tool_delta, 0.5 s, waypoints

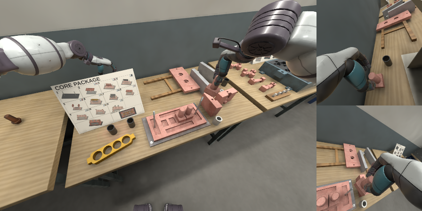R 278 304 409, 0 100 1, 36 -1 93, 24, tips 21 32 153, 30 76 155, 5 77 155. L -361 476 665, 0 100 0, -65 0 -76, 51, tips 21 -22 153, 30 -93 155, 6 -93 154. Base. Head 0 51. Camera 616, 0 78 63, 100 0 0

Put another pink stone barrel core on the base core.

R633392542501498525485t502523494i499484494m500492497 L500500500500500500499t500500500m500500500 B500500500
